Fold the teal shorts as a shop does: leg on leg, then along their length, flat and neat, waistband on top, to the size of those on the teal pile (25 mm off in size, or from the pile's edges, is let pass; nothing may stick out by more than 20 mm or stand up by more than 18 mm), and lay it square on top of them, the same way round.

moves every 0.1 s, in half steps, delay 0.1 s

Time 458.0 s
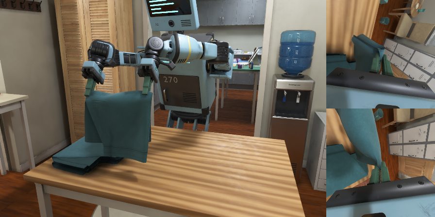C516 R427556501486578439482437424004e428528610 L483554490485578439483437424008e563519551

B489464522
B489464522
B489463523
B489462524
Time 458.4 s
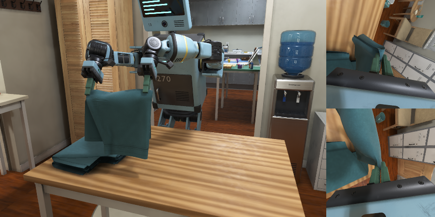C516 R426556505490578438487437423004e420528614 L482553498489578438488437423008e558519564

B488461524
B488461524
B488460524
B488460525
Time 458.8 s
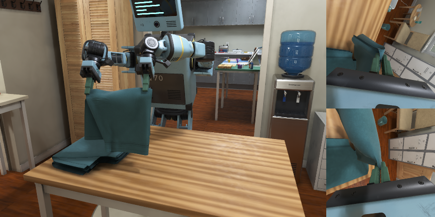C516 R424556508495578437493437423004e410528617 L481553506494578437493437422008e552519578

B488460525
B488460525
B488460525
B488459525
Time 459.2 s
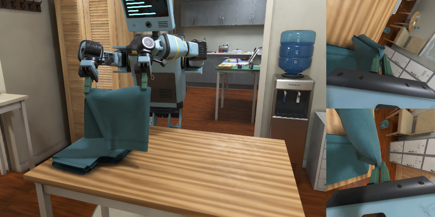C516 R423556512500578437499437422004e400528620 L480553514499578437499437422008e545519591

B488459525
B488460525
B488460525
B488460525
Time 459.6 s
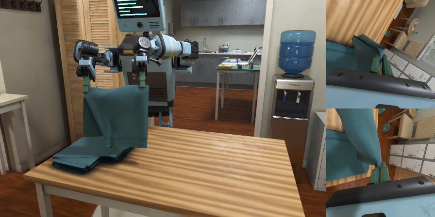C516 R420556516505578437505437423004e390528622 L477553523504578437505437422008e536519604

B488460525
L498498501499500498500 B488461524
B488461524
B488461524
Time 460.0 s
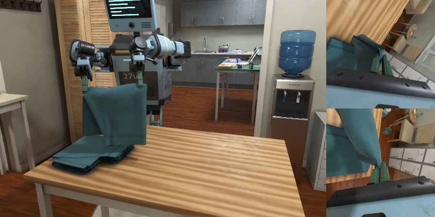C516 R418556520509578438511437423004e380528623 L474553531509578438511437423008e527519617

L502500499 B488462523
B489463523
B489464522
B489465522
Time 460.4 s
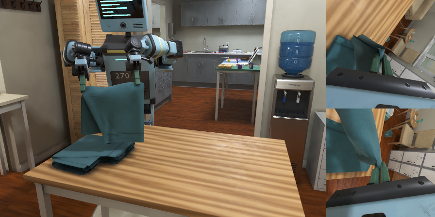C516 R415556524514577438516437424004e370528623 L470553538514578438516437424008e517519628

B490466522
B490467521
B490467520
B490468519
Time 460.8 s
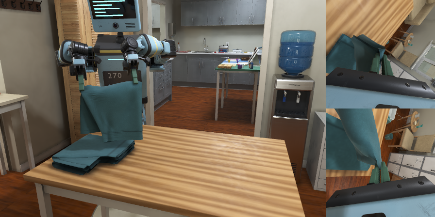C516 R413556526518577439521437426004e361528623 L467553545518578439521437426008e507519637

B491470519
B491471518
B491472517
B492474516
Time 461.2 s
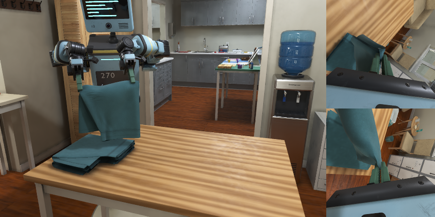C516 R411556529522577441526437427004e353528622 L464553550521578440526437427008e498519645

B492475516
B493476515
B493478513
B494480512
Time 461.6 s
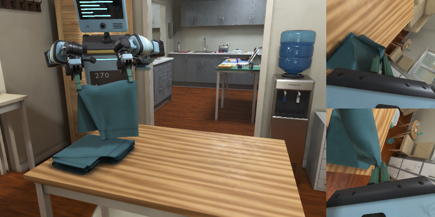C516 R409556531524577442529437428004e346528621 L460553555524578442529437428008e490519651

B494481512
B494482511
B495484510
B496486509
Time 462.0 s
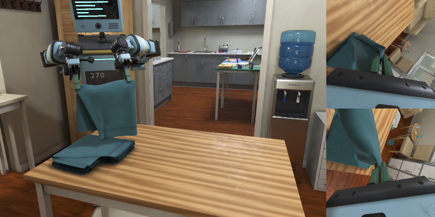C516 R407556532527578443532437429004e341528620 L458553558526578443532437429008e484519655

B496488508
B496489507
B497491506
B498493504
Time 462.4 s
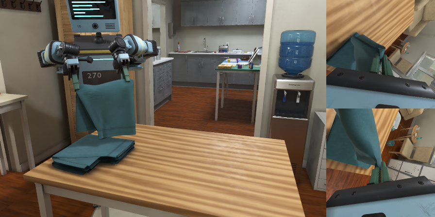C516 R406556533528578443534437430004e338528619 L456554560528578443534437430008e480519658

B498494503
B499496502
B499498502
B500499501
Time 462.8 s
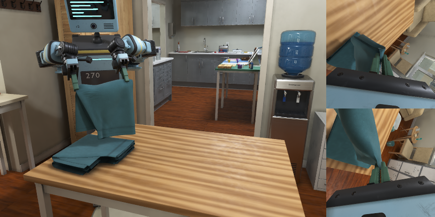C516 R405556533529577444534437431004e336528619 L455553561528578444534437430008e478519659

B501498501
B501496503
B501493505
B502491507
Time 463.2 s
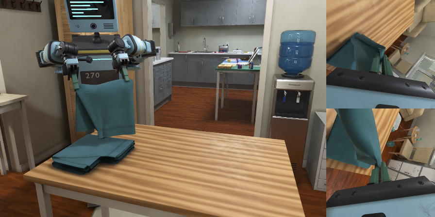C516 R406556533529577444535437431004e336528618 L455553561528578444535437431008e478519659

B503489509
B504486510
B505484512
B505482514
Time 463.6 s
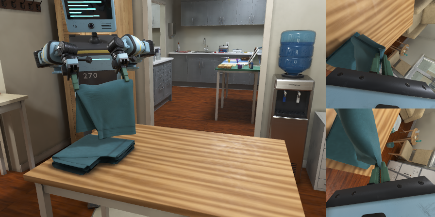C516 R406556531530577444537437432004e335528615 L455553560530578444537437432008e475519659

B505480515
B506478516
B507476518
B507475520
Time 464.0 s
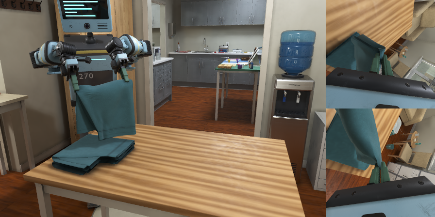C516 R408556528533577446540437433004e332528608 L455553559532578446540437433008e470519659

B507473521
B508471522
B509469523
B509468525
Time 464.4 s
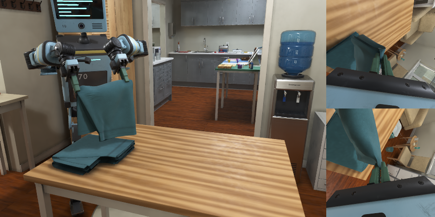C516 R410556523536577448544437436004e330528598 L455553558536578448544437436008e464519658

B509467526
B510466526
B510464527
B510463528
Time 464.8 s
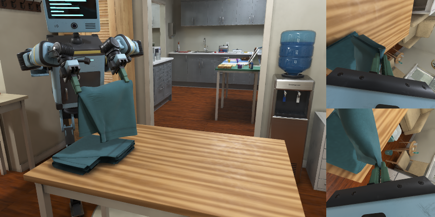C516 R413556518540577451549437440004e327528587 L456553556540578451549437440008e457519657

B511463529
B511462529
B511461529
B511461530
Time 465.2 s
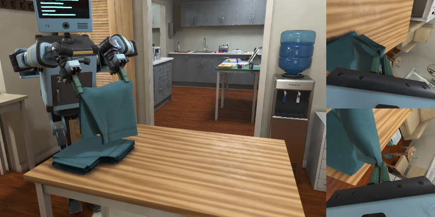C516 R417556512544577455554437444004e325528573 L456553554544578455554437444008e448519654

B511461530
B511461530
B512461530
B512461530
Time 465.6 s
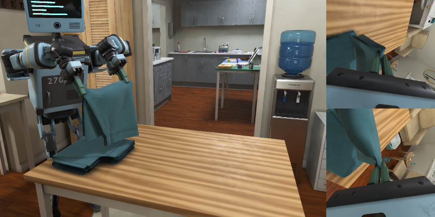C516 R421556507548577459559437449004e325528559 L456553552548578459559437449008e439519651

B511461530
B511461530
B511462529
B511463528
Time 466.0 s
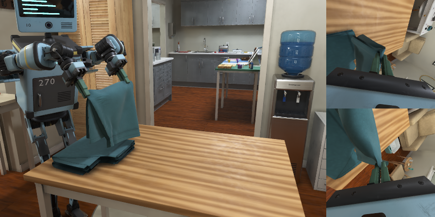C516 R427556502552578464563437455004e326528544 L458553549552578464563437455008e431519647

B510463528
B510464528
B510466527
B509467525
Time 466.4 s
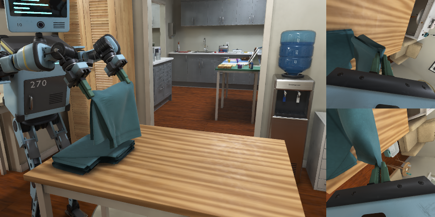C516 R432556497555578469567437461004e327528531 L458553548555578468567437461008e424519642

B509468524
B509469523
B508471522
B507473521
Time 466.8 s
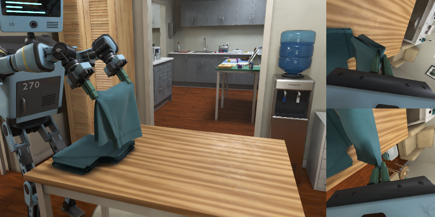C516 R437556494557577473570437466004e330528520 L459553546557578472570437466008e418519638

B507474520
B507476518
B506478517
B505480515
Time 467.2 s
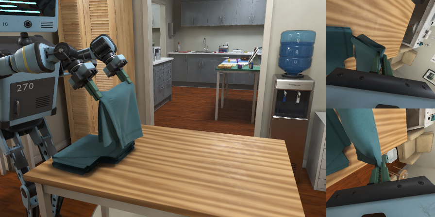C516 R441556491559577476572437470004e333528511 L460553545558578476572437470008e413519634

B505482514
B504485512
B504487510
B503488509
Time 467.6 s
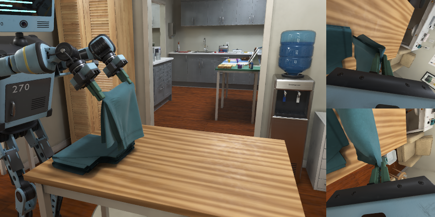C516 R444556490560577479573437473004e335528504 L461553544559578479573437473008e410519631

B502491507
B502493505
B501496503
B500498502
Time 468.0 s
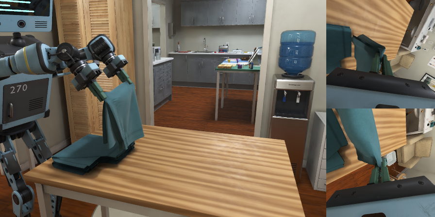C516 R445556489560577480573437475004e336528501 L461553543560578480573437475008e408519629

hold
hold
hold
hold
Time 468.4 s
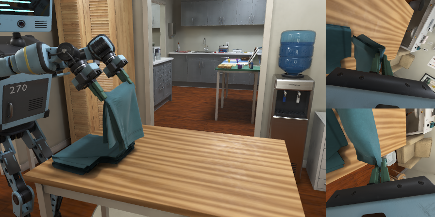C516 R446556489560577480573437475004e336528501 L461553544560578480573437475008e408519629

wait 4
R499508503 L499508503
R500518504 L499518506
R499526506 L499526506
R497526507 L497526507
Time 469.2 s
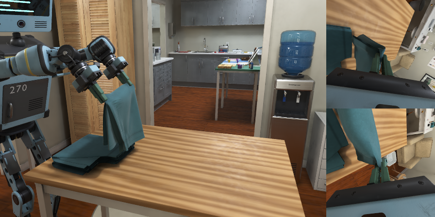C516 R446559490560577480573437475004e336529500 L461556544560578480573437475008e409520630

R494528506 L495528508
R493530504497498499500 L494530506499498498500
R492532505 L492532505
R492534505499500498500 L489534505499500498500
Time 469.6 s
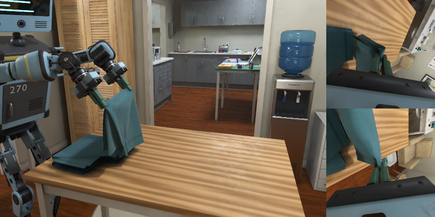C516 R445565491561577480573436476004e335533498 L460563546561577480573436476008e410522632

R488532503 L487534506
R484532505499500498500 L484534505499500498500
R480534506498500497500 L480534506
R477534505 L477534505501500497500
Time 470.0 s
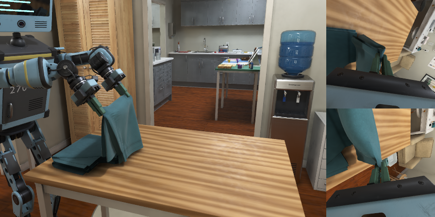C516 R442573492562576479572435476004e332537494 L457570547561576479572435476008e411526635

R472534504501500497500e474512474 L475534506500500496500
R470536505501500497500 L471536507
R471534507498500497500 L471536507499500498500
R472536508 L471536507
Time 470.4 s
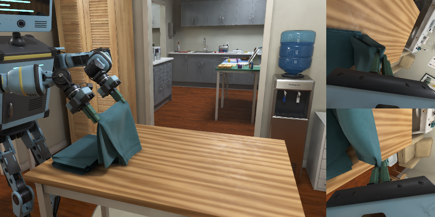C516 R436581493563575479571433476004e326540489 L451578548563575479571433477008e412528637

R471532507499500498500 L471534507499500498500
R471532507499500498500 L471532507
R469532508499500498500 L469532508501500497500
R469530508498500497500 L469530508500500496500
